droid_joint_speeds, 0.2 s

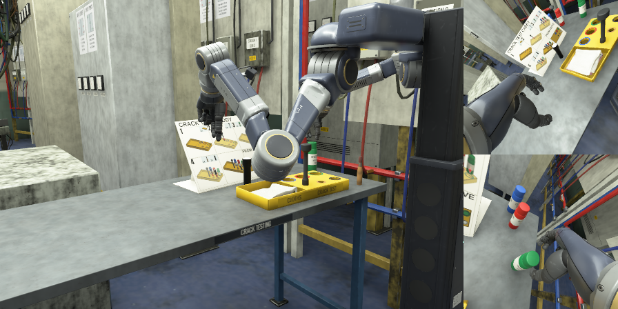R joints 49 98 -111 87 61 -51 72, 594 -283 165, 0 0 -100, 96 -28 0, 56, tips 15 12 124, 23 82 125, 6 82 125, -10 40 66, -22 39 59. L joints 97 56 -49 111 86 -104 -28, 333 402 269, 0 0 -100, -87 49 0, 56, tips 15 -12 125, 24 -82 125, 6 -82 125, -10 -40 66, -22 -39 59. Torso joints 635. Base. Camera -556 981 420, 80 -57 -20, -58 -81 -2

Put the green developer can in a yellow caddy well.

[0.01, 0.00, 0.00, -0.01, 0.01, 0.01, -0.02, 0.42, 0.000, 0.000, 0.000, 0.000, 0.000, 0.000, 0.000, 0.000, 0.000, 0.000, 0.000, 0.000, 0.000, 0.000, 0.000, 0.00, 0.00, 0.00, 0.00, 0.00, 0.00, 0.00, 0.42, 0.000, 0.000, 0.000, 0.000, 0.000, 0.000, 0.000, 0.000, 0.000, 0.000, 0.000, 0.000, 0.000, 0.000, 0.000, 0.000, 0.000, 0.000, 0.00]
